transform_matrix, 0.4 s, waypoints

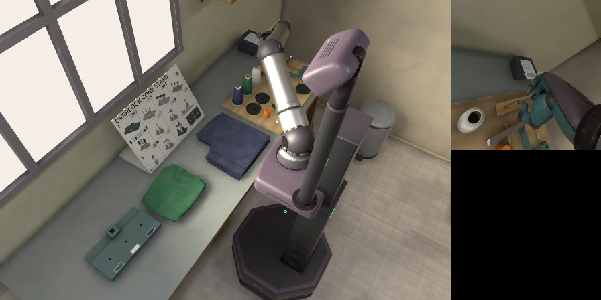R 506 -585 164, 4 -4 -100, 75 -66 5, 11, tips 18 29 107, 17 65 108, 6 43 74, -10 40 66, -22 39 60. Base. Camera -177 860 1363, 33 -51 -79, -83 -55 1
matrix: 0.664 0.747 0.038 0.506 0.748 -0.663 -0.036 -0.585 -0.002 0.052 -0.999 0.164; gripper: 0.011; thumb: 0.018 0.029 0.107; index: 0.017 0.065 0.108; middle: 0.006 0.043 0.074; ring: -0.010 0.040 0.066; little: -0.022 0.039 0.060
base: 0.000 0.000 0.000

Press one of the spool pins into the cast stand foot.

matrix: 0.678 0.734 0.044 0.508 0.735 -0.676 -0.048 -0.594 -0.006 0.065 -0.998 0.154; gripper: 0.010; thumb: 0.017 0.029 0.106; index: 0.018 0.065 0.109; ring: -0.010 0.041 0.066
